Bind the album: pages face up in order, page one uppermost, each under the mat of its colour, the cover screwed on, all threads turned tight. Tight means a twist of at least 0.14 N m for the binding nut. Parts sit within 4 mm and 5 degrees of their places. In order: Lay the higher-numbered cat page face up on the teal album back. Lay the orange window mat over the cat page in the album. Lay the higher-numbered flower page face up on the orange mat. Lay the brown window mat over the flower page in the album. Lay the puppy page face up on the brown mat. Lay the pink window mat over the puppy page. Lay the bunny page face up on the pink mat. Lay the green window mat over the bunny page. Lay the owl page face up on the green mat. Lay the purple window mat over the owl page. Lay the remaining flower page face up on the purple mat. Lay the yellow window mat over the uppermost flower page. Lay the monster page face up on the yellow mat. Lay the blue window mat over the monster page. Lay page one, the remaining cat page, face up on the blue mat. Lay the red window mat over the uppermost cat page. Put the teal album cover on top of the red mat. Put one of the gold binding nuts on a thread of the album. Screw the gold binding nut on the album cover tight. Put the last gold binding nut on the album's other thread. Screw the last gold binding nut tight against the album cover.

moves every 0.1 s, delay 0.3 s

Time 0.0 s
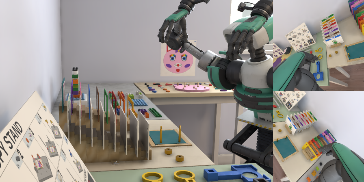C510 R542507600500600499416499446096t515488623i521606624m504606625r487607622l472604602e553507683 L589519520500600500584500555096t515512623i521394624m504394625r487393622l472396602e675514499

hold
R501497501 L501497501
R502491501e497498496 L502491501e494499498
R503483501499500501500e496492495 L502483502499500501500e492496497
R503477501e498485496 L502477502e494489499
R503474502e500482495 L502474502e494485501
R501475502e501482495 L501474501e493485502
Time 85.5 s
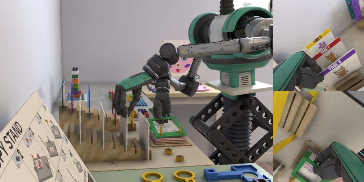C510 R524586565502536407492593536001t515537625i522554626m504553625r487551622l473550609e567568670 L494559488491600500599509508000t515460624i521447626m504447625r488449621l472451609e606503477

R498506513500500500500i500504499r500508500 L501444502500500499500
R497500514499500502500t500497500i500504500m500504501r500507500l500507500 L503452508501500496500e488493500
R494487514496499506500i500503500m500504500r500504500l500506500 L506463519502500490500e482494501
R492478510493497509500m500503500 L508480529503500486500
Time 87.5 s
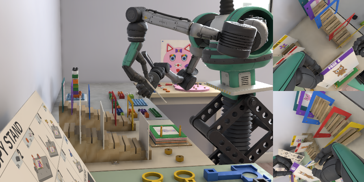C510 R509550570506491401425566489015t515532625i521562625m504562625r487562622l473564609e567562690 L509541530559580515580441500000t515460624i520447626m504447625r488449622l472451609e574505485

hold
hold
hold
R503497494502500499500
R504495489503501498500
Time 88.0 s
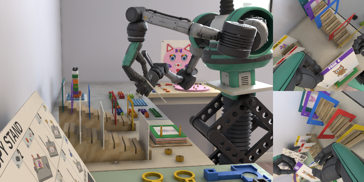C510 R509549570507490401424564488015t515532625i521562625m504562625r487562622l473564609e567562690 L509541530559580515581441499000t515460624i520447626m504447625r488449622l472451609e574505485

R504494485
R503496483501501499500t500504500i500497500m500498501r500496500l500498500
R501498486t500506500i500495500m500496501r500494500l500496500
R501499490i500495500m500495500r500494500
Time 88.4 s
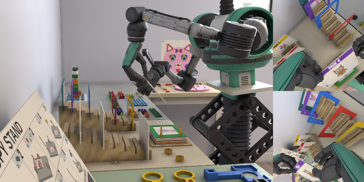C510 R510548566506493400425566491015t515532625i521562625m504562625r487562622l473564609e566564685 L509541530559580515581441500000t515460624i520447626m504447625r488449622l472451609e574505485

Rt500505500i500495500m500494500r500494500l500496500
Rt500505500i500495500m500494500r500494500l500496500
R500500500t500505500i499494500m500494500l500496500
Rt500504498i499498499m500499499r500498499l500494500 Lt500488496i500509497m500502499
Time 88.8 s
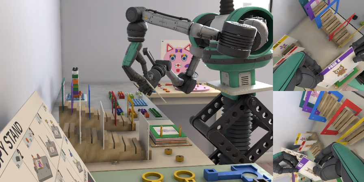C510 R510547561505493400425566491003t515538625i522556626m504557626r487555622l473560609e566566679 L509541530559580515581441499000t515460624i520447626m504447625r488449622l472451609e574505485

Rt501511495i499496497m501499498r501497499l500494500 L500499500t500496499i500503499m500501500
Rt501517492i500493496m501498497 L499498500t500501500i500499500m500499500r500499500
Rt501517493i500492496m501496498r501497499 L497496500t500501500m500499500r500498500l500498500
Rt501515494i499490496 L495493499t500502500i500499500m500498500r500497500l500497500
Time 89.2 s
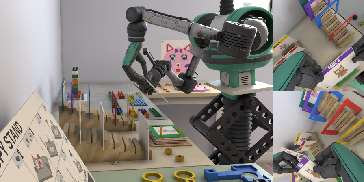C510 R510547561505493400425566491000t515539624i521554625m504554625r487552622l473553609e566566679 L509541530559580515581441499000t515460624i521446626m504447625r488449622l472451609e574505485

R502502501501500498500 L491488498t500502500i500498500m500497500r500497500l500496500e492493504
R504505501502500495500 L484486500499500502500t500505500i499491500m500494500r500493500l500493500e488492506
R508510502503501490500 L472489508498499508500t500505500i500493499m500494500r500491500l500491500e482494510
R511514503504501485500 L461496516496498513500i500496499r500493500e479498513
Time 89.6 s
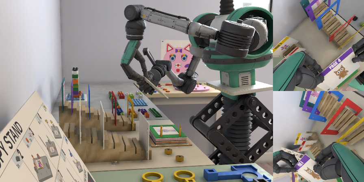C510 R510548561505494400426567492000t516541624i521555625m505553625r488551622l473551609e566566679 L506538529559580515581441499004t515463624i520444627m504445625r488446622l472448609e572503486

R513516503505501482500 L455500521495497516500i501500499l500493500e479499515
R513517503506501482500 L455504522495496518500
R513517502506501482500 L455505523495496519500
R514518502506501482500 L456507522495497518500m500499500
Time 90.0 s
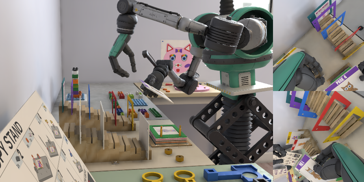C510 R515554562503498400441581497000t516541624i520555625m505553625r488551622l473551609e568567678 L490536535545588512589454504014t515467624i520438625m504439625r488438622l472439609e563502491

R513518502506501482500e501502496 L455506523495497518500
R512518503505501483500e500502497 L455506523495496519500
R511521502505501484500e503502497 L455507523495497519500
R510524502504501487500e505502498 L455507523495497519500
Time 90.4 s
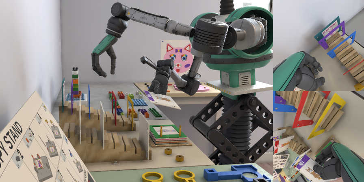C510 R520562563501506400465594505000t516541624i520555625m505553625r488551622l473551609e570568676 L470538544520598507597479511015t515468624i521438625m504438625r488438622l472436609e555503499

R506521501503500492500e505501501 L457507522495497518500
R503517501501500496500 L460508520496497516500
R501509500 L468509513497498512500
L478511507498499508500
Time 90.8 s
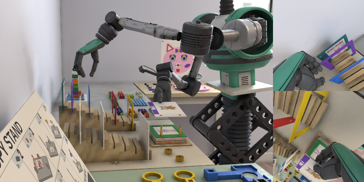C510 R524572564501512401483598511000t516541624i520555625m505553625r488551622l473551609e572569676 L450542553495600499599505516015t515468624i521438625m504438625r488438622l472436609e546505509

L488507502
R500499500 L496502500
hold
hold
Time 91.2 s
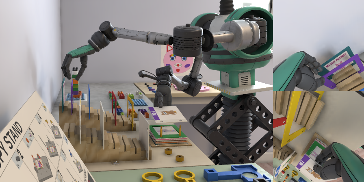C510 R524574564502511401485598511000t516541624i520555625m505553625r488551622l473551609e573569676 L439545557483598496597518517015t515468624i521438625m504438625r488438622l472436609e543507516

hold
R499504499501499502500 L500504500
R499508499501499503500 L499509500
R499509500500499503500 L499512501e500501501
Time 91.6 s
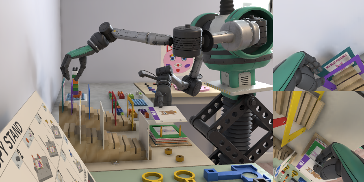C510 R524574564502511401485598511000t516541624i520555625m505553625r488551622l473551609e573569676 L439545557482598496597518517015t515468624i521438625m504438625r488438622l472436609e543507516

R500509500 L500512501t500497500i500502500m500502500r500503500l500502500
R500510500500500500500 L501511500t500495500i500504500m500504500r500506500l500504500
R500512500 L502510500t500495500i500504500m500504500l500504500
R500510500502500500500 L501506500t499495500i500505500m500504500r500506500l500504500
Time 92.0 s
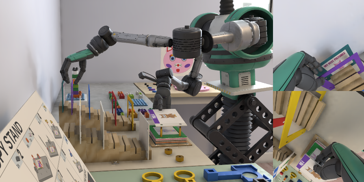C510 R524578564503512401481597511000t516541624i520555625m505553625r488551622l473551609e573568677 L439549557482598496597518517014t515467624i521438625m504438625r488438622l472437609e543508516

R501507499505500501500 Lt499495500i500505500m500504500r500506500l500505500
R501504499506500501500 Lt500495500i500505500m500504500
R500502499505500501500 Lt500500499i500505500m500505500r500501499l500505500
R500500499503500501500 Lt500498499i500501500m500502500r500502499
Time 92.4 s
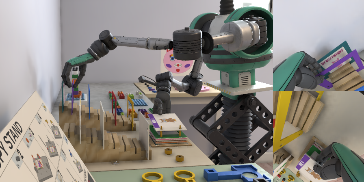C510 R524582563503516401480597515000t516541624i520555625m505553625r488551622l473551609e573569676 L439553557482598496597518517003t515461625i521444625m504444625r488445622l472442609e543509516

Lt501490497i500503498m501500499l501504500
Rt500514495m499498499 Lt502482494i500505497m501500498
R500500500 Lt502479492i499508496m501503498r500503499
R500500500501501499500t500511496i500492497m500498499 L500499500t502482493r501504498
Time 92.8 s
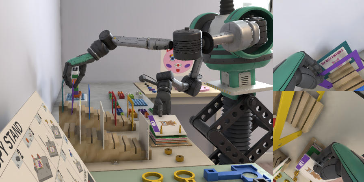C510 R524583563502521402479596520000t516541624i520555625m505553625r488551622l473551609e572569675 L439552557482598496597518517000t515462625i521447626m504446625r487447622l472447609e543509516

R500501501506502496500t500504499i500497499m501499500r500499500 L500492500501502498500t502484494r501505498
R500502502512503494500t500499500i500501500m501500500r500501500l500501500 L500483500502505495500
R499504503515503492500i500501500m500501500r500501500l500502500 L500468499503507494500i500508497r500504498
R499504504514503492500t500499500i500502500m500502500r500502500l500503500 L500456499503507494500t501485494r500503499
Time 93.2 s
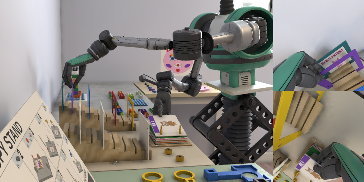C510 R524583563502524403482596523000t516541624i521555625m504553625r488551622l473551609e572569673 L439552557484599497597517516000t515459624i521446625m505446625r488446622l473449609e543509516

R499505506509502495500t500498500i500503500m500503500r500503500l500503500 L500448500502504496500i500509497r500501500
R499506509503501498500m500503500 L502447500t501485495e497474504
R498507512 L512452497500500497500
R498505513499500501500l500501500e501499515 L523461491501500493500
